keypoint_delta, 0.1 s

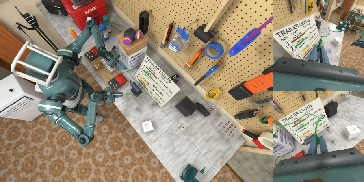R -111 956 298, 82 53 22, 24 3 -97, 11. L -96 944 515, 80 41 -45, -49 1 -87, 11. Base. Camera 1274, 0 95 32, 100 0 0

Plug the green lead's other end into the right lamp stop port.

R498499501503501490499500510 L498499501506500509496500491 B487494545
